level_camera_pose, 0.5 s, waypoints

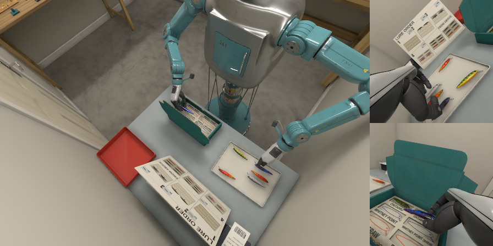R -107 911 501, 35 86 -37, -61 -9 -79, 4, tips 15 33 124, 15 61 125, 7 44 67. L 284 894 188, 0 100 2, 71 -1 71, 13, tips 17 -27 106, 17 -67 108, 6 -43 74. Base. Camera 1005, -10 91 40, 99 11 0
R473728375535586463439491421004t500500500i500500500m500500500 L571723297500600502571499571013t500500500i500500500m500500500 B500500500

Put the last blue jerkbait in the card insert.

R473731375534586463438491422000t501504499i501496499 L576736291500600500554500584013m500499500
